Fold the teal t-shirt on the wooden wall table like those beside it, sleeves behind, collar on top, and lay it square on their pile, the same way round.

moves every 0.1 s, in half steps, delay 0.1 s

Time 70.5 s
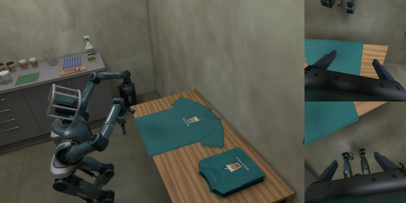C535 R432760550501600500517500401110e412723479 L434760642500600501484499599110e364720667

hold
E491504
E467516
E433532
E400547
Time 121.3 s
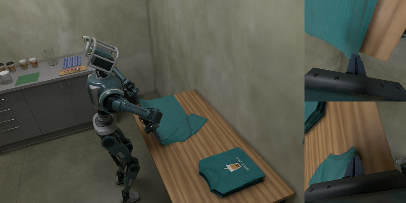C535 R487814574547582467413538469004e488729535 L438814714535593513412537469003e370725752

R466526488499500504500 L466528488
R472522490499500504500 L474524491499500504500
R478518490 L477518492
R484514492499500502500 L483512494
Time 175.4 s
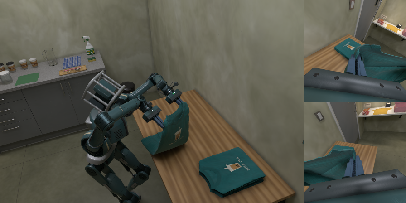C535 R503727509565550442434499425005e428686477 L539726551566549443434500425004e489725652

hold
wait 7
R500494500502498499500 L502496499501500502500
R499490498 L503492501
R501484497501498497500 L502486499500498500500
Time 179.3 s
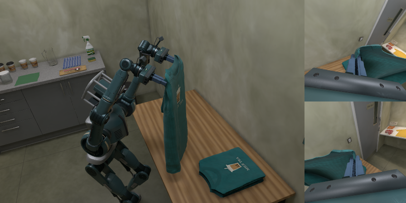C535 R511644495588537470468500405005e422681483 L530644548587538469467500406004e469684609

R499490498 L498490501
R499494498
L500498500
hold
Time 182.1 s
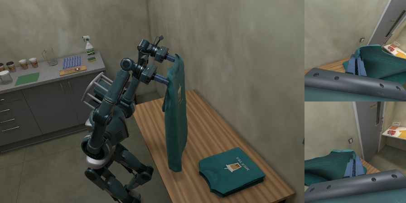C535 R514642491589538474472500404005e427681479 L531642545589538474472500404004e466683600

B510478518
B512475520
B513473522
B514471524
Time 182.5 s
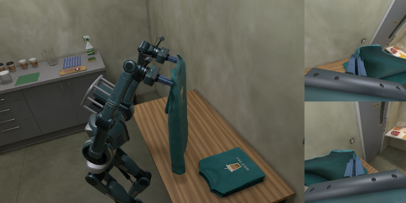C535 R519642487590538479477500403005e431681472 L532642542590538478477500403004e465683595

L500500500 B515469525
B516467526
B516466527
B517465529
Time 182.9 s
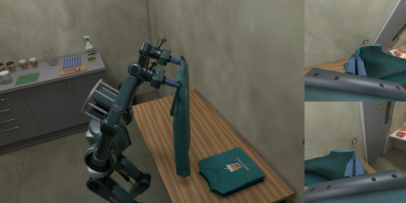C535 R526642482592538486484500401005e440681460 L536642537591538485484500401004e464683585

B518464530
B518462531
B519461531
B519461531
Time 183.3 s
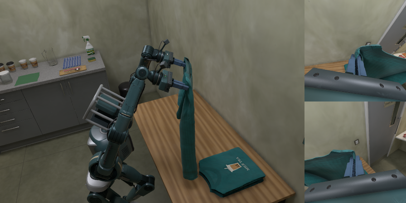C535 R536642476592538494494500400005e451681447 L540642532592538494493500400004e464683574

B519461532
B519461532
B519461532
B519461532
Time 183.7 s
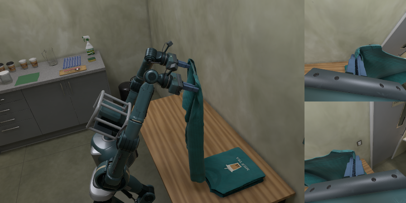C535 R547642470593538504504500400005e468681431 L545642526592538504504500400004e466683558

B519462531
B519462531
B518463530
B517464529
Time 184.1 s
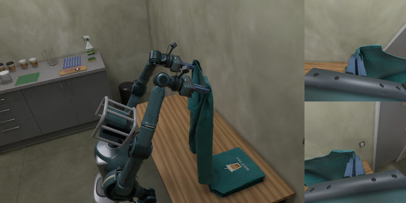C535 R557642467592538512513500401005e479681422 L550642523592538511512500401004e468683549

B516466528
B516467527
B515469525
B514471523
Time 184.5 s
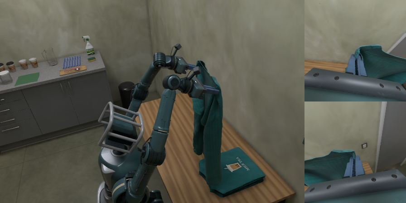C535 R567642464590538520522500402005e496681411 L555642519590538520521500402004e472683536

B513473522
B512475521
B511477519
B510479516
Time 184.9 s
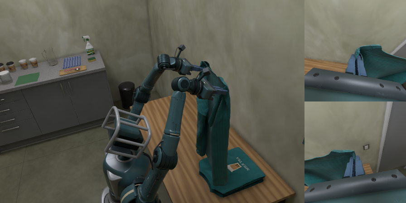C535 R574642463589538525527500404005e505681406 L559642517589538525527500404004e474683530

B508482514
B507485512
B506488510
B505490508
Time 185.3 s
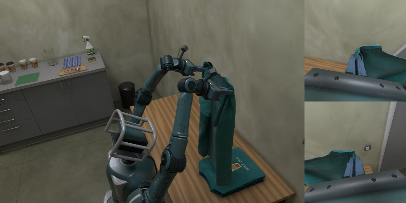C535 R579642462588538529531500405005e513681402 L562642515588538529531500405004e477683525

B503493506
B501496503
hold
hold
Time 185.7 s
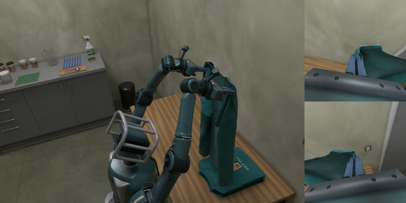C535 R580642461588538530533500405005e516681401 L563642514588538530532500405004e478683523

hold
hold
hold
hold
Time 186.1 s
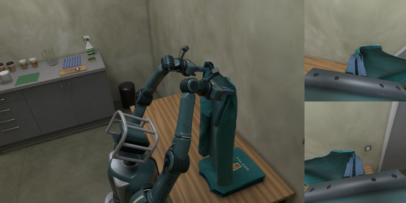C535 R580642461588538530533500405005e516681401 L563642515588538530532500405004e478683523

hold
L500500500
hold
hold
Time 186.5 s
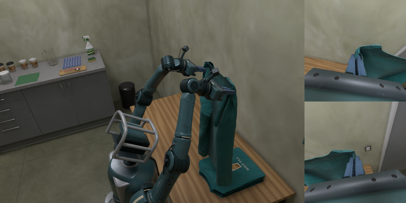C535 R580642461588538530533500405005e516681401 L563642515588538530532500405004e478683523

hold
hold
hold
hold
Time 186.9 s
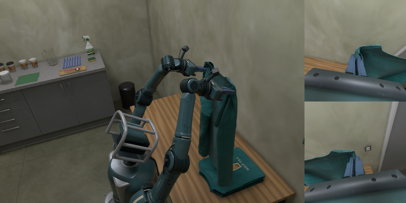C535 R580642461588538530533500405005e516681401 L563642515588538530532500405004e478683523

hold
hold
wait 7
R498500499 L498500499
R496500499498502499500 L496500499501500498500
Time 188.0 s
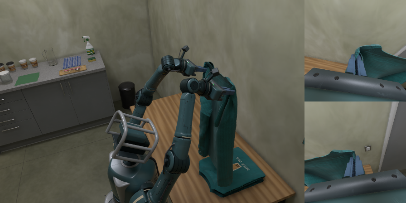C535 R580642461588538530533500405005e516681401 L563642514588538530532500405004e478683523

R495500496 L492500497
R493502495 L491500497
R490502492 L487502494
R489502490 L485502488500498500500
